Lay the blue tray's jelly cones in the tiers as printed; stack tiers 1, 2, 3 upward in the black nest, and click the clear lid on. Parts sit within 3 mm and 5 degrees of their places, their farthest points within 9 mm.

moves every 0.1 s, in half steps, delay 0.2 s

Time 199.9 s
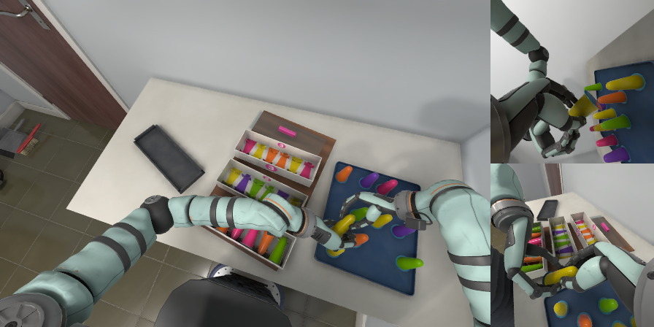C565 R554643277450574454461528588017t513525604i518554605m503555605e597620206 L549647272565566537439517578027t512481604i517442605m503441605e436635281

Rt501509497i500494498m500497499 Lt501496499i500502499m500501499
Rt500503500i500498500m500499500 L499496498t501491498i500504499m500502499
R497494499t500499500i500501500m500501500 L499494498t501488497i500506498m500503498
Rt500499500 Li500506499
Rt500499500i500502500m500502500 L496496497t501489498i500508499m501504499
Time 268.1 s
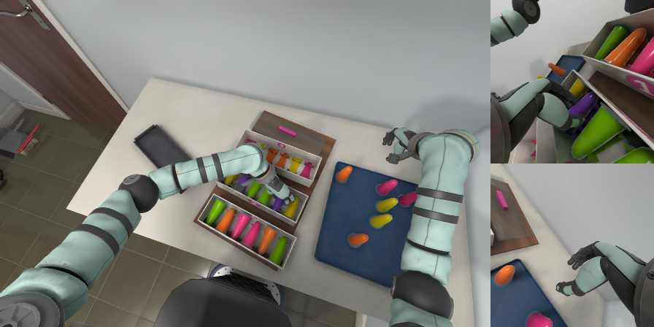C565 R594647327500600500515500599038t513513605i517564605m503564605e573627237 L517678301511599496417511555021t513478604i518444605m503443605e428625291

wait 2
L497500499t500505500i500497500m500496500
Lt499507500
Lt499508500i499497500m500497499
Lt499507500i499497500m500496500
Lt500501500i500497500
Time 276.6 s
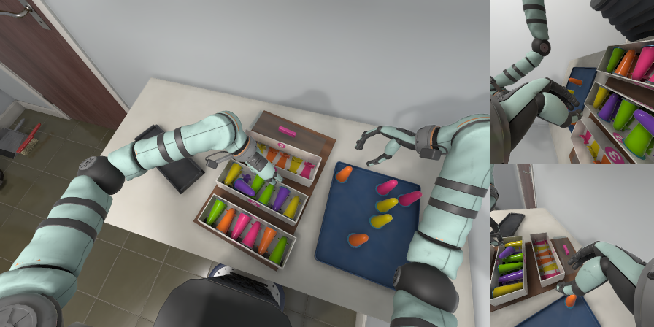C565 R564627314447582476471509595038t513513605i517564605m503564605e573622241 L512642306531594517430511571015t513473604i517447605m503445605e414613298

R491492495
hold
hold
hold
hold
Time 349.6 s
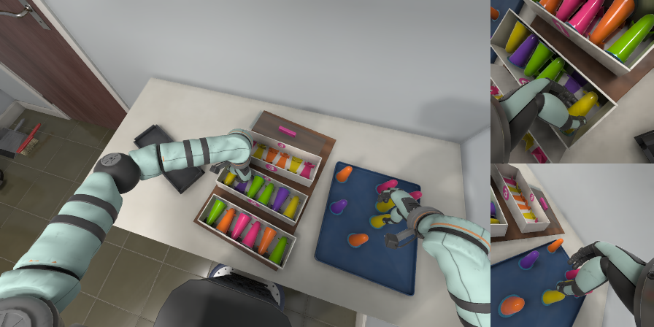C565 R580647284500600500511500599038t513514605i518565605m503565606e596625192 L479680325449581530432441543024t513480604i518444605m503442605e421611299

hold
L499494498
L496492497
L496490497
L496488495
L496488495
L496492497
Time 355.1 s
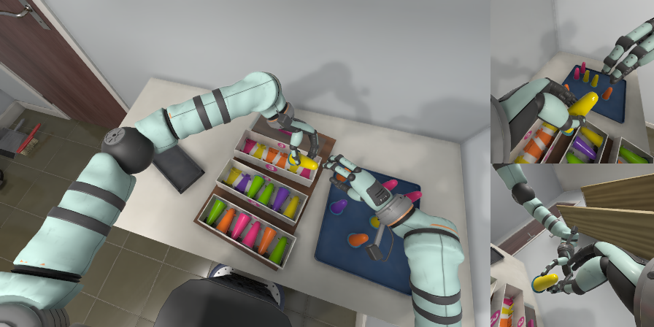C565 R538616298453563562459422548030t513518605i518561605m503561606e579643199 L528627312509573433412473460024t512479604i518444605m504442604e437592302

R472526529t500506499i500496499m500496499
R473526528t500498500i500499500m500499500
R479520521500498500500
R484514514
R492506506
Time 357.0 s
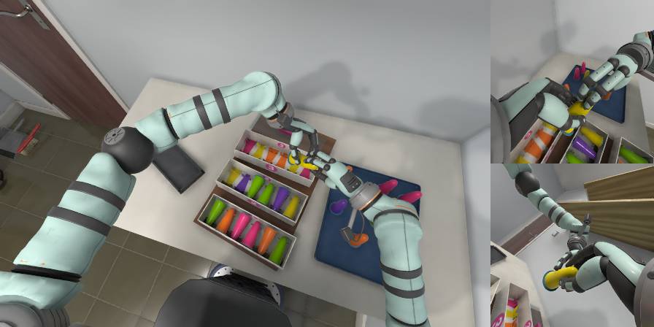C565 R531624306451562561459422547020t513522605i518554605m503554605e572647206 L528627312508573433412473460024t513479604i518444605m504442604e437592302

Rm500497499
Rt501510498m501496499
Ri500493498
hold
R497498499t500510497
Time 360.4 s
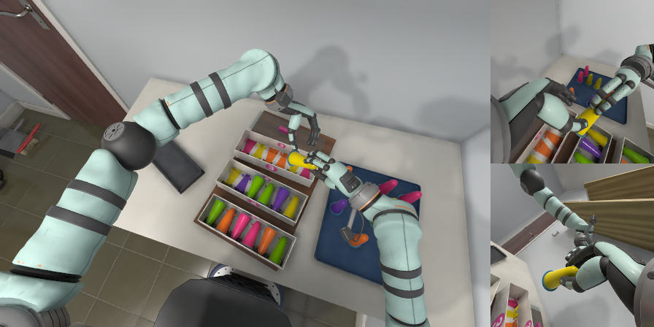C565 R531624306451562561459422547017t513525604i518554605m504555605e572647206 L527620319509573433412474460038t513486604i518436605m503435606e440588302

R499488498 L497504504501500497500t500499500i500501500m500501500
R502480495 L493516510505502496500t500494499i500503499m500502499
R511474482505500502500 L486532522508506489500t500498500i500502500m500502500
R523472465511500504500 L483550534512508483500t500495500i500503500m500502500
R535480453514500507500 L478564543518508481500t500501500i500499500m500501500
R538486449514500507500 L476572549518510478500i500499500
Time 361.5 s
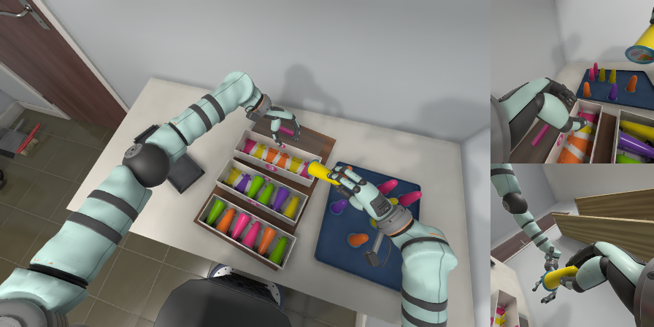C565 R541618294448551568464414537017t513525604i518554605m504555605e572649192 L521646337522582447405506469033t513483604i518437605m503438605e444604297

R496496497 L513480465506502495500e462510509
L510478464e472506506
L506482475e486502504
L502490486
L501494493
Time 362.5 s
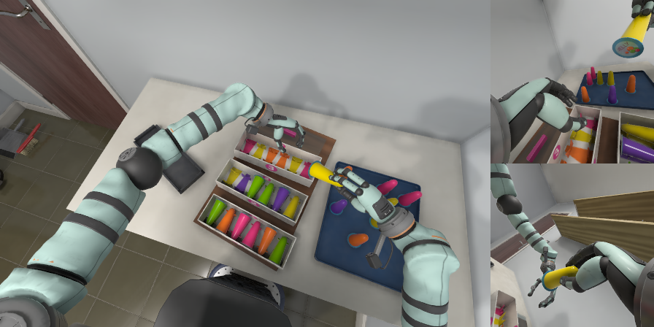C565 R542618293448551569464414536017t513525604i518554605m504555605e572649192 L524644330525584452405512472033t513484604i518437605m503438605e436606299

R477516531504506485500e483508530 L506462484492502511500t500502500m500498500
R468522544505508478500e483506539 L510448478487502515500
R460526552504508471500e480504547 L511442471486502518500
R460526552506508471500 L513442465486502518500
R467522542504508476500 L510462464487502515500
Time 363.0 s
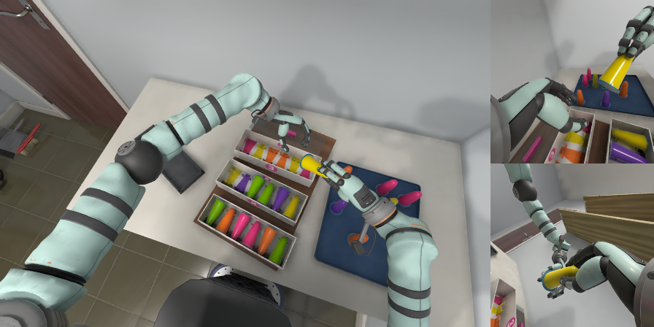C565 R536624303460556572452420536017t513525604i518554605m504555605e568650200 L527634326516581444404500473037t512485604i518435605m503435605e439599300

R478514528503506483500 L508484465492500511500
R487506515502502490500 L505496473495500504500
R494500505 L501502484498500501500
R496498500 L498502492
R497498499 L497500495
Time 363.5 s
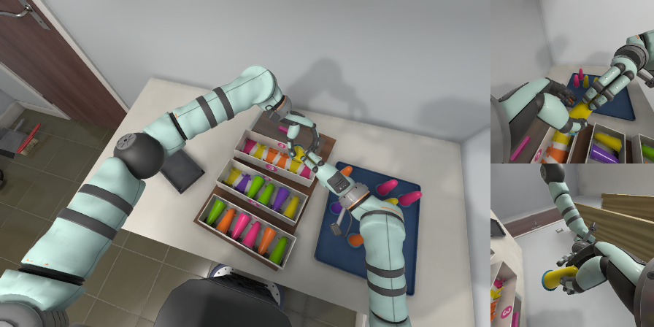C565 R531628311471559575443426536017t513525604i518554605m504555605e565651206 L529630318509578438404490474038t512485604i518435605m503435605e441595300

hold
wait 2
Lt500495500i500505500m500505500
L498500496
Lt500495500i500505500m500505500
Lt500496500i500505500m500505500
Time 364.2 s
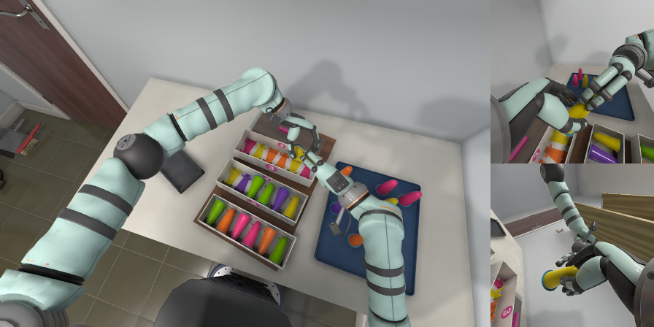C565 R531629311471559575443426536017t513525604i518554605m504555605e564651206 L529630318509578438404490474033t512484604i518438605m503438605e441596300

Lt500497500i500505500m500505500
Lt500501500i499500500m501500500
Rt501507498i500495499m500497499 Lt500495499i499501499m500500499
Rt500503500i500498500m500499500 Lt501490498i500504499m500502499
R499494498t500499500i500501500m500501500 L496494497t501488497i500507498
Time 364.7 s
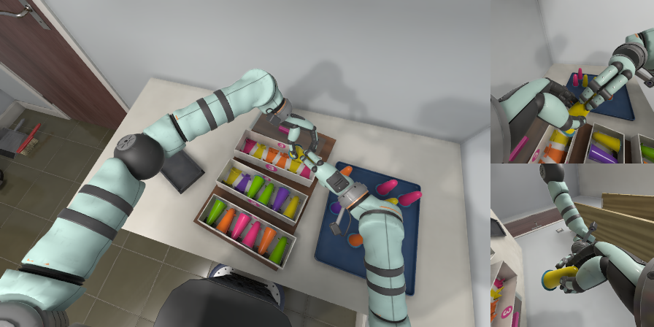C565 R531629311471559575443426536017t513525604i518554605m504555605e564651206 L529631318509578438404490474026t513481604i518442605m504442605e441596300

Rt500499500i500501500 Lt501490498m500504499
Rt500498500i500502500m500502500 Lt501490498i500508499m500506499
Rt500498500i500503500m500503500
R496496497t500494500i500506500m500506500 Lt501489497i500508498
R499494494t500492500i500507500m500507500 Lt501488497m500506498
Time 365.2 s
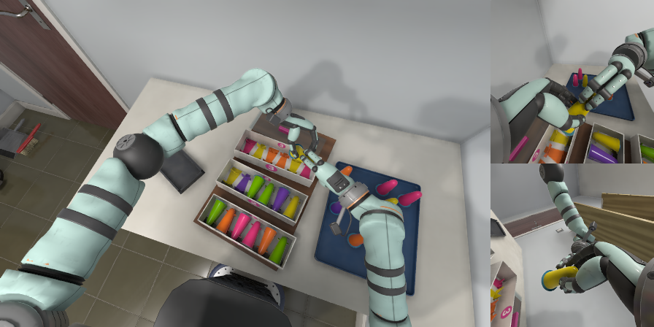C565 R531628311471559575443426536022t513523604i518557605m504557605e565651206 L529630318509578438404490474023t513478604i518444605m503442605e440596301

R503490488
R507484477499502498500i499503500 L496498497501502502500
R511482471496502497500 L493500499501504502500
R518490472492502497500m500501500 L484506499506508504500
R522500476486504498500 L475512498511514506500
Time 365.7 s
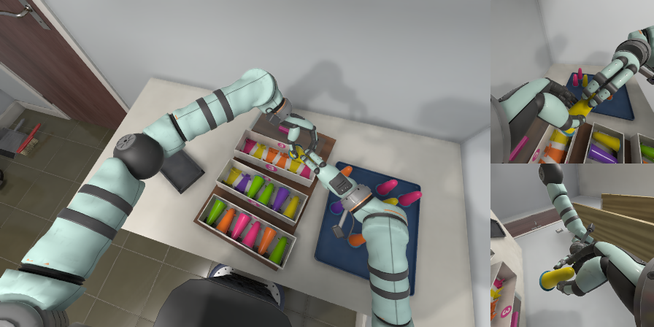C565 R532626307472560575442427537037t513515604i518564605m504564605e567650203 L529631318507578438404489475022t513479604i518445605m503443605e441596300

R523514483481504498500 L465518501515522508500
R523524487478506495500e519490493 L459522502516526510500
R524530491477506493500 L454526501518526511500
R524530491477506493500 L453526500518528511500
R524530491475508494500 L453524500518528511500
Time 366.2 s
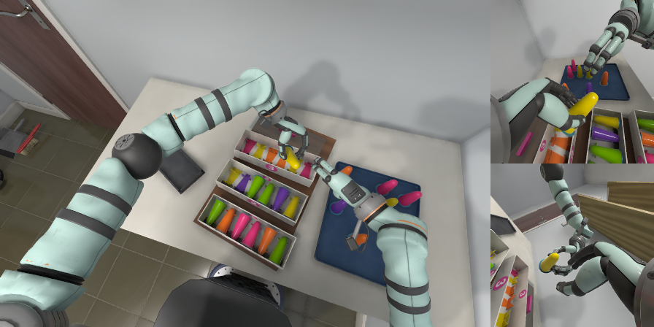C565 R539630302477572565442436550038t513514604i517564605m504565605e574647200 L520636319492585448402484490022t513479604i518445605m503443605e439596301

R526532490475508494500 L453526500519528513500
R524532491475506494500 L453528500519528513500
R525530493475506494500 L454526501518528511500
R525530493475508494500 L452526501518528511500e482498504
R525532493475508494500 L453528500520528510500
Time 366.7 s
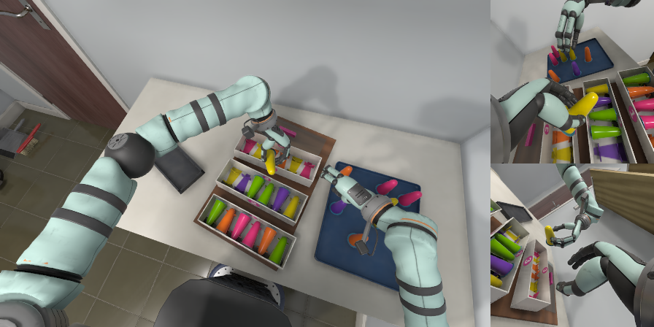C565 R547641300485587548443453567038t513514604i517564605m504565605e580642199 L507645320471591470404473512022t513479604i518445605m503443605e434597302

R524532491475506494500 L453526500520528510500
R524530491475506494500e512486512 L453526500518528511500
R525530493477506493500 L452528501519528513500
R525532493477508493500 L452528501519526513500
R525532493475508494500 L453528498518526511500
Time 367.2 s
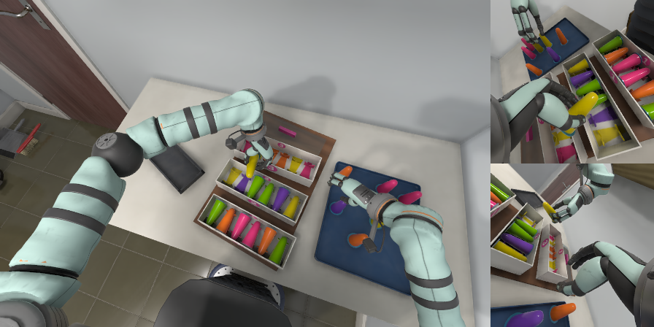C565 R555650297492596527446473580038t513514604i517564605m504565605e584638201 L494653321457590497414460531022t513479604i518445605m503443605e427598303

R525532493475506494500 L453528500518528511500
R523528493477506493500 L458524500516526510500
R519522493482506495500 L464520499513520509500
R513514494488504497500 L473514499510514507500
R507506497492502497500 L484506499506508504500
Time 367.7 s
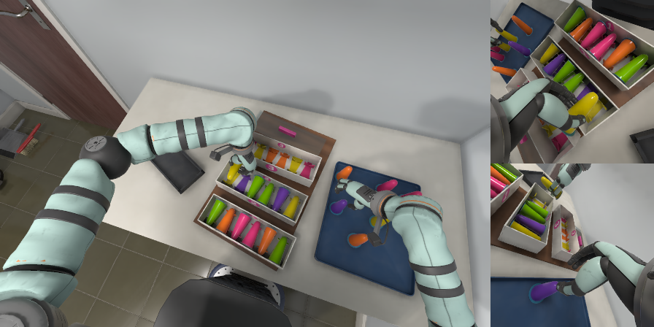C565 R562660295499600505450495587038t513514604i517564605m504565605e587634204 L482661323450583523428445542022t513479604i518445605m503443605e419600302

R502502499 L492502497503504501500
R499500498
hold
hold
R497506499t500503500i500498500m500497500 L497504499
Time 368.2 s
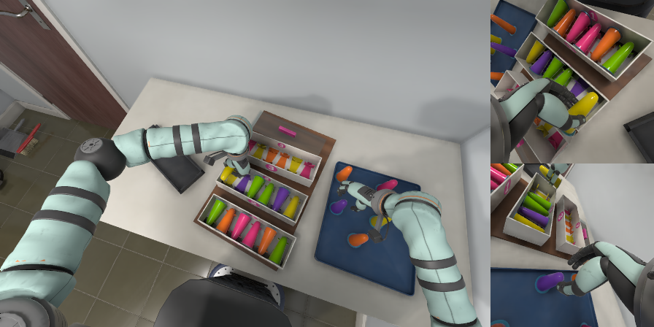C565 R564662294500600500451500587038t513514604i517564605m504565605e588633205 L479663323450581530432442544022t513479604i518445605m503443605e418601302

R497516499t500505500i500495500m500495500 L497514499
R499528498m500495500 L497532499
R499536498t499501500i500498500m500498500 L497546499501502502500
R499532498t500504500i500498500m500499500 L497550499
R499524498t500501500m500498500 L496546497
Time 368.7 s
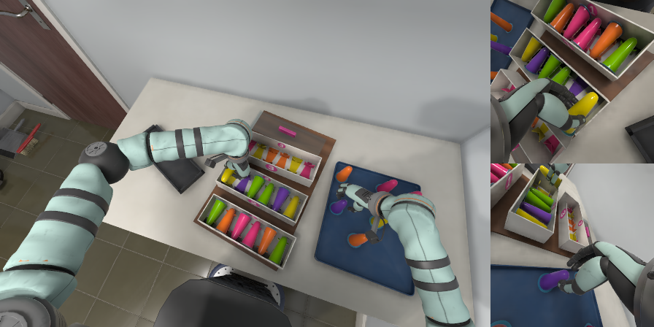C565 R564669294500600500451500587029t513518604i517560605m504560605e586636204 L478671323449581530433441545022t513479604i518445605m503443605e419605301

R499512498t500502500 L496532497
R497504499t500507498i500495499m500496499 L499518498
Rt500502500i500499500m500499500 L499506498
Rt500499500 L497502499
Ri500502501
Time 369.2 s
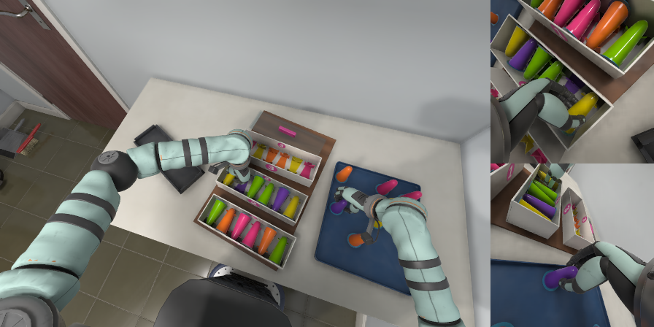C565 R564673294500600500451500587021t513523604i517556605m504557605e584637203 L478679323449581530433441545022t513479604i518445605m503443605e420610299

Rm500501500
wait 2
Lt498507500i500497500m500496500
hold
Lt499508499i499497499m500497499
Lt499505500i499497500m500497500
Lt500499500i500496500
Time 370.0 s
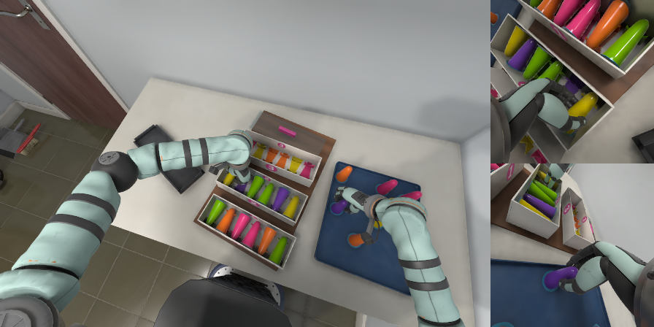C565 R564673295500600500451500587025t513520604i517558606m504558605e584637203 L478679323449581530433441545030t512484604i518442605m503440605e420610299

L498496496m500499501
Lt500496500
Lt500498500
Li500500501
Lm500499500
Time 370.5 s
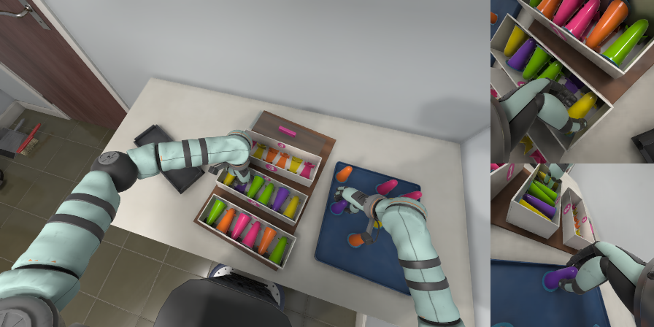C565 R564673295500600500451500587025t513520604i517558606m504558605e584637203 L478679323449581530433441545033t511484604i518438605m503439606e420610299

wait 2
Rt500504500i500493499m500495500
R499498498
Rt500504500i500494500m500495500
Rt500499500i500501500
Rt500504499i500498499m500499499
Rt501509498i500495498m500498499
Rt501511497i500493498
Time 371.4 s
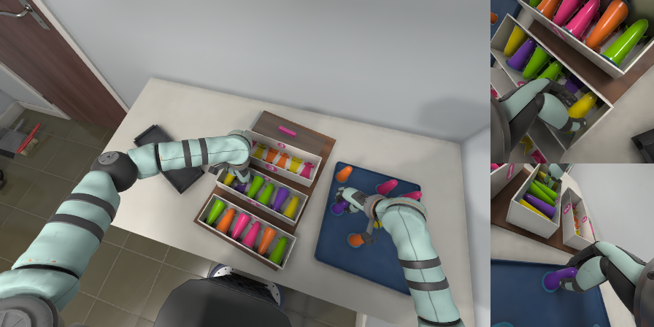C565 R564673294500600500451500587020t513522604i518554605m504554605e584637203 L478679323449581530433441545033t511484604i518438606m503438606e420610299

hold
Rt501509498m500497499
R497498499
Rt500508498e494506505
Ri499495499
hold
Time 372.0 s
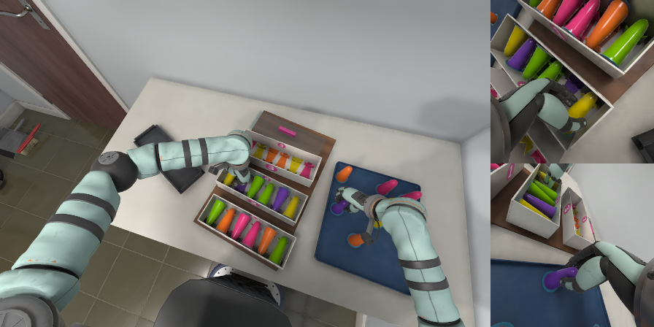C565 R564673295500600500451500587017t513523604i518553605m503554605e584638203 L478679323449581530433441545033t511484604i518438606m503438606e420610299

hold
hold
hold
R499490498 L503490496
R497482499 L508478494
R494470501496500502500 L513458490
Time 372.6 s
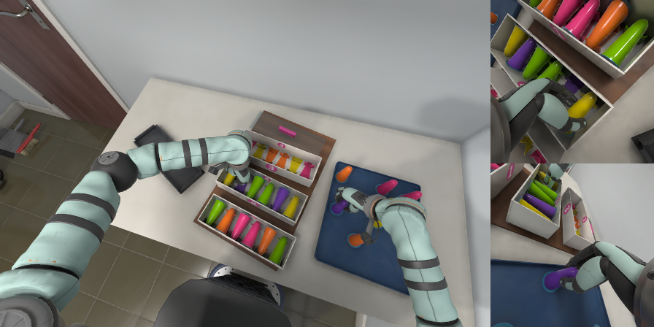C565 R564672294500600500451500587018t513524604i517553605m503554605e584638203 L479679323449581530433441545033t511484604i518438606m503438606e420610299

R487460501494500505500 L516442486501500497500
R479456503491500509500 L520436477503502492500
R473456508486500513500 L527438468507504486500
R466458512483500515500 L533452458509504481500
R461460512481500516500 L541466450511506477500
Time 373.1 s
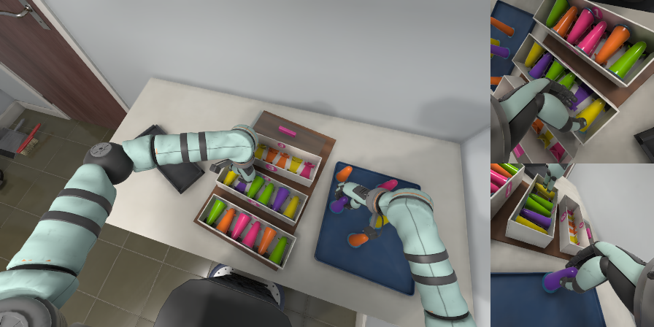C565 R560663296494600493451503587018t513524604i517553605m503554605e587633209 L484665318455583533430444544033t511484604i518438606m503438606e419603302

R459462512480500518500 L543476445513508472500
R459462512480500518500 L545478441514510469500
R459462512480500518500 L546480439514510469500
R460462514480500518500 L546482439514510469500
R460464514480500518500 L547482440515510471500
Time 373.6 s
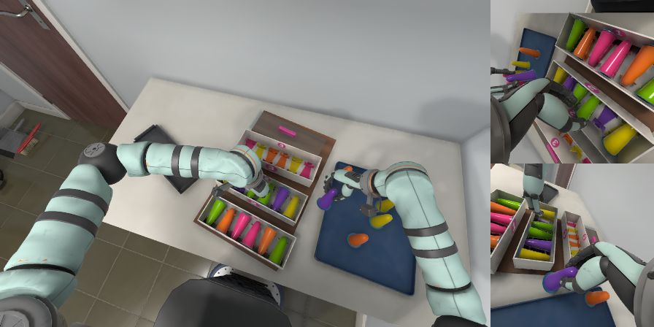C565 R549653299478594474450512586018t513524604i517553605m503554605e587626222 L498658303480586547421458544033t511484604i518438606m503438606e417606301

R459464512480500518500e481482544 L547484440515510471500
R459462512480500518500e480482542 L547484440514510469500
R461464512479500516500e480480542 L548482438514510469500
R459464511479500516500 L546484439514510469500
R461464512480500518500 L545484441514510469500
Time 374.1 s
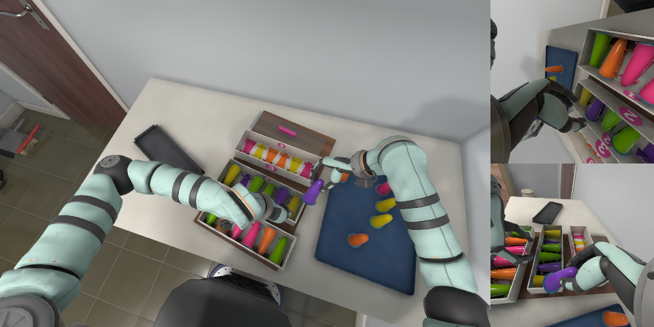C565 R538644302463582456447520582018t513524604i517553605m503554605e583620233 L512654288509580559415475546033t511484604i518438606m503438606e422615297

R465468510483500517500 L542484447513508472500
R468472508486500513500 L536488454511506477500
R478482504489500510500 L524492467508506485500
R486488502494502505500 L513494481505504491500
R492492502 L507496490502502495500
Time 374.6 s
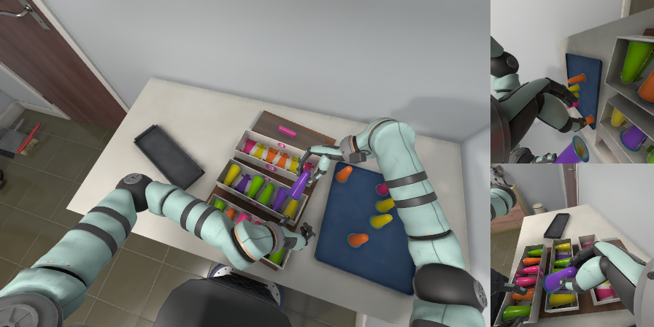C565 R529636305453568444443525578018t513524604i517553605m503554605e578615241 L524650275530569566414489550033t511484604i518438606m503438606e427626291

R497494499498500501500 L500496496
hold
hold
hold
R495500489501500497500 L495488504500496500500t501502501i500497500m500498500
R493502475500498496500 L493478510499492498500
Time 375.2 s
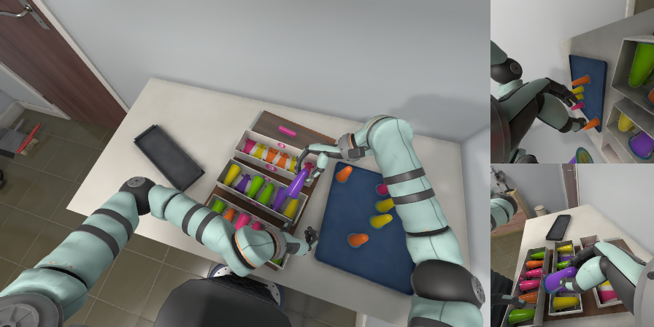C565 R528635305452566443444526578018t513524604i517553605m503554605e578615242 L525650274532567567415490551033t511484604i518438606m503438606e428626290

R490506460498498492500 L490466520499488498500t501502500
R490510450497498488500 L488458532499484498500
R489508452497498488500 L491466537499484498500
R490504465497498493500 L496482535499488498500
R495502480497498495500 L498496525500494500500
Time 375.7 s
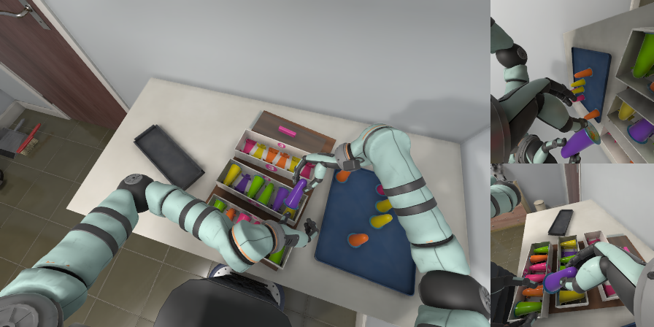C565 R526638296457569442445531577018t513524604i517553605m503554605e583617236 L523643280526568569410492542038t512486604i518435606m503436606e427624292

R498500490 L500502513500498500500
L499500507500498500500
hold
hold
hold
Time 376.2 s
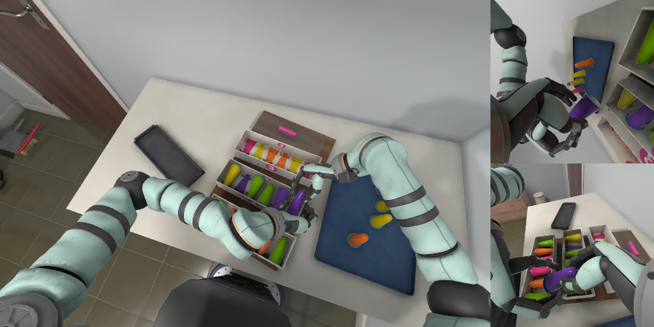C565 R526639292460570440445534576018t513524604i517553605m503554605e584617234 L523642285523568570408492538038t512486604i518435606m503436606e426623293

R497496499 L500500500t500495500i500506500m500506500
L501502502
Lt500495500i500506500m500506500
L497498499t500496500i500506500m500505500
Lt500496500
Lt501500500i500502499m500501499
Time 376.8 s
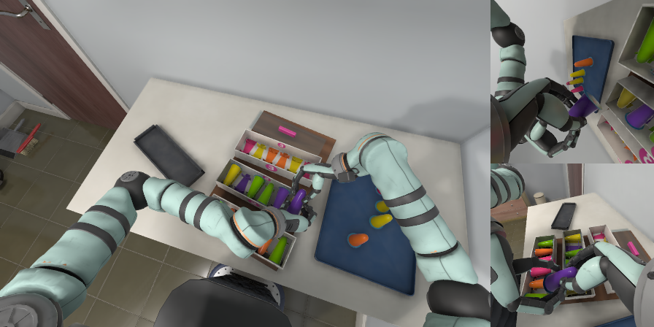C565 R525639292460570440445534576018t513524604i517553605m503554605e584617235 L523643286523568570408492538027t513481604i518441606m503442606e426623292

Rt501506498i500496499m500498499 Lt501495499i500504499m501502499
Rt500502500i500499500m500499500 Lt501490498i500507498m501503499
R499494498t500499500i500501500m500501500 L499496498t501488497i499508498m500504499
Rt500499500i500501500
Rt500498500i500502500m500502500 Lt501488497i499509497m500505498
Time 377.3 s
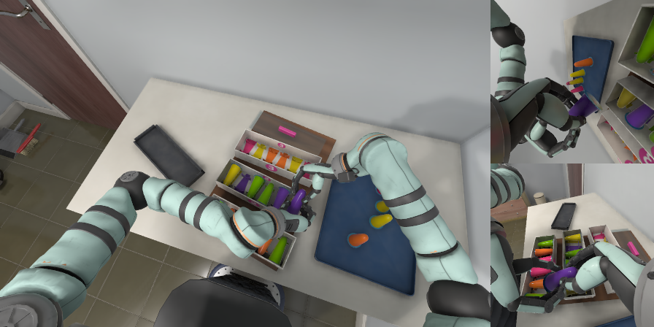C565 R525638292460570440445534576019t513523604i517554606m503554605e584617235 L523643286523568570408492538024t513480604i518443605m504443605e426623292

Rt500498500i500502500m500503500
Rt500494500i500507500m500506500 Li500509498
R501494502t500493500i500509500m500508500
R503488507 L497496499
R511480515502502499500 L496498500
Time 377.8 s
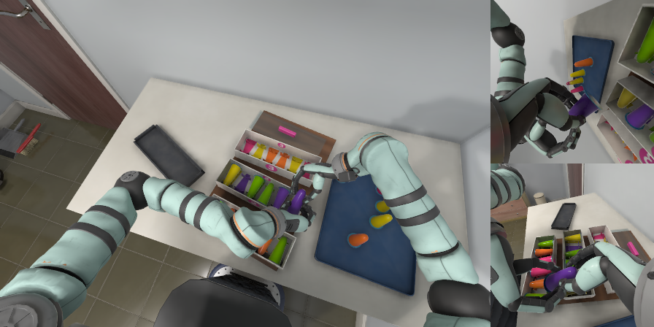C565 R526638292460570440445534576028t513519604i517559606m503559605e584616235 L523643286523568570408492538023t513479604i517444605m503444605e426623292

R522476523503502496500 L493498503497500499500
R535480528506506493500 L483502510490502502500
R550488532509512487500 L474508519484504503500
R561498531514516482500e509492496 L466514527479504503500
R567506530515518480500e509500491 L461516534476502505500
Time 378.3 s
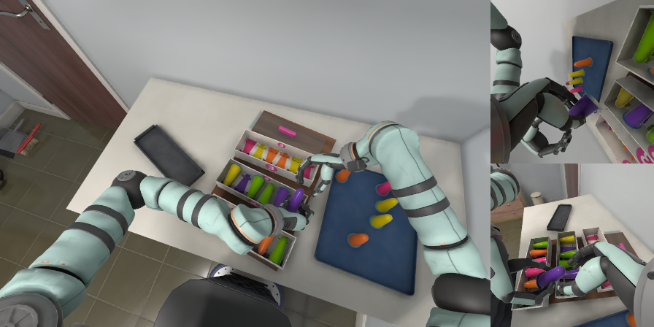C565 R533634299461573444449533579038t513514604i517565606m503564605e585611237 L521644288523572566408493539023t513479604i518444606m504444605e422621294

R571510529517520479500 L458518537474504506500
R573512530518520478500 L456520538474504506500
R573514530518520476500 L455518536472504506500
R573514528518520476500 L455518536472504506500
R573514528518520476500 L456518538474504506500
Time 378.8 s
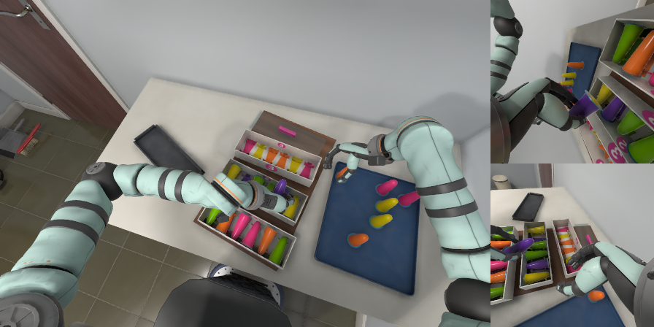C565 R553637308467587463471528591038t513514604i517565606m503564605e588611233 L510650297521586546410499543023t513479604i518444606m504444605e407615297

R573514530518520476500 L455520541474504506500
R573514530518522478500 L454520539472504506500
R572514531518522478500 L456520538472504506500
R572514531518520476500 L458518537472504506500
R571514529518520476500 L457518536471504505500
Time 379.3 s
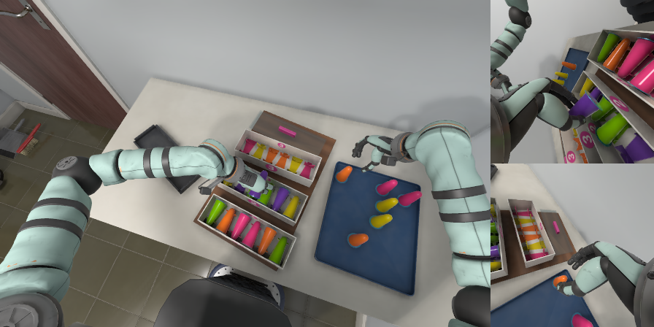C565 R574642318481597483494517598038t513514604i517565606m503564605e590612231 L498657307517596521412506546023t513479604i518444606m504444605e399610297

R563514526517518479500 L462518531476504505500
R554512521514516482500 L466516527480504505500
R538506515509512487500 L475508518486502502500
R521502508507506492500 L486504509492500502500
R508500503 L495500503496500502500
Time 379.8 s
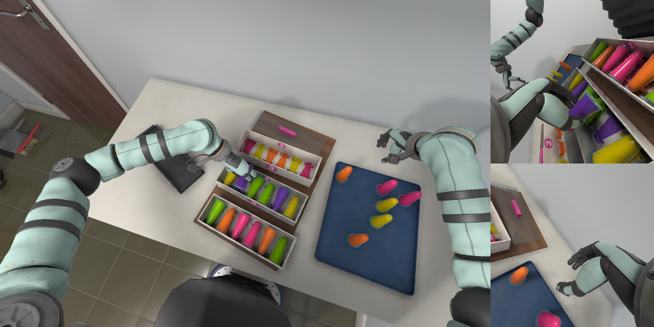C565 R592647326497600498513503599038t513514604i517565606m503564605e589613231 L487662316514599498413513548023t513479604i518444606m504444605e399611296

R502498499501502497500 L497498499m500504499
hold
hold
hold
L499504498498500501500
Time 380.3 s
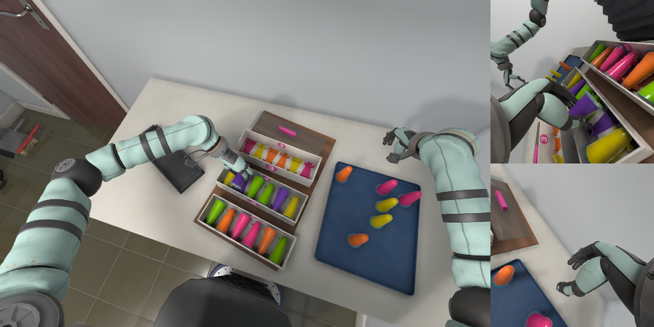C565 R594647327500600500515500599038t513514604i517565606m503564605e589613231 L486663317513599496413514547023t513479604i518444606m503444605e399611296

L500514500496500502500
L500532500495500504500
L499546498495498504500
L499550498496498502500
L499544498498500501500
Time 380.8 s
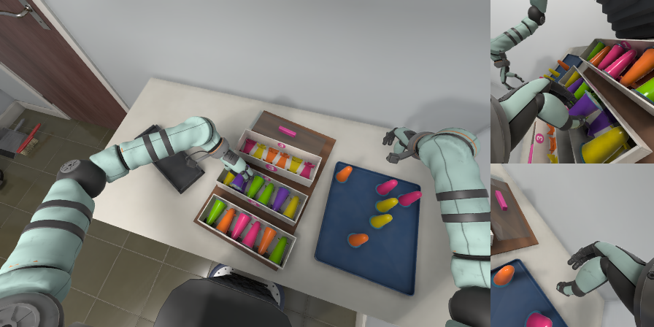C565 R594647327500600500515500599038t513514604i517565606m503564605e589613231 L486669317511599492413513547023t513479604i518444606m503444605e402615295

L499530498
L499516498
L497506499
L499500498
hold
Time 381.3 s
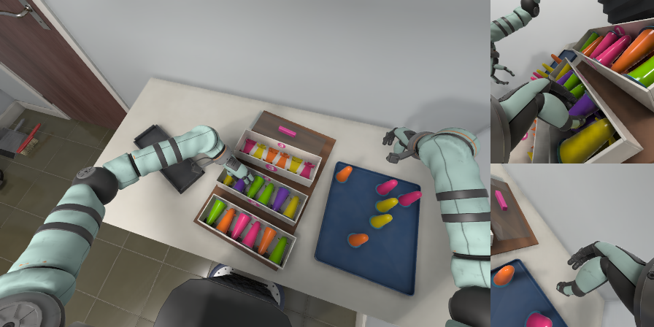C565 R594647327500600500515500599038t513514604i517565606m503564605e589613231 L486678317510599491412513546023t513479604i518444606m503444605e405619294

hold
Lt499504500i500496500m500496500
Lt498507500i500497500
Lt498508500
L499498498i500497500m500498500
Lt500501500i500499500
Lt500498500
